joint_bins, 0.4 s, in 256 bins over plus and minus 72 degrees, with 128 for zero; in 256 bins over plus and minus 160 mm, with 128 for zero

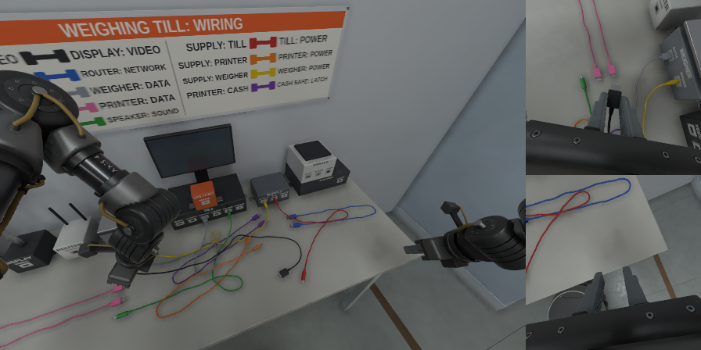R joints 98 81 -113 132 -57 -25 -56, 415 -426 148, 41 7 -91, 17 -99 0, 30. L joints 105 19 -141 137 -76 -14 107, 361 355 129, 5 49 -87, 100 -9 0, 19. Torso joints 779. Base. Head 0 42. Camera 134 0 682, 74 0 -67, 0 -100 0

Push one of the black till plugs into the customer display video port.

128 128 128 128 128 128 128 69 128 128 128 128 128 128 128 0 128 128 128 149 128 128
